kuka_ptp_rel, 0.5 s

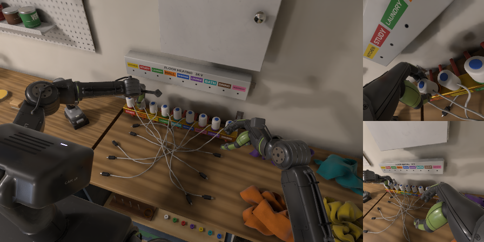R joints 80 85 -54 111 114 -60 43, 438 -280 310, 1 72 -69, 100 0 2, 51, tips 15 14 124, 23 80 126, 7 80 126, -10 41 66, -21 39 60. L joints 105 18 -117 69 67 -65 73, 676 157 127, 7 17 -98, -96 -26 -11, 25, tips 16 -24 124, 24 -67 126, 6 -61 125, -10 -43 56, -22 -42 51. Torso joints 425. Base. Camera -59 -299 875, 66 22 -72, 33 -94 1

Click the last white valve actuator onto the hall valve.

R: PTP_REL {A1 0.03, A2 -0.67, A3 -0.09, A4 -0.47, A5 -0.45, A6 -0.20, A7 0.19}
R: GRIP(51.7)
L: PTP_REL {A1 -2.64, A2 -0.50, A3 -0.34, A4 -1.35, A5 -1.74, A6 1.53, A7 0.98}
L: GRIP(9.6)
L: SET_thumb({thumb_x -1.8, thumb_y 1.2, thumb_z 0.5})
L: SET_index({index_x 0.0, index_y -1.2, index_z 0.1})
L: SET_middle({middle_x -0.6, middle_y 2.7, middle_z -2.2})
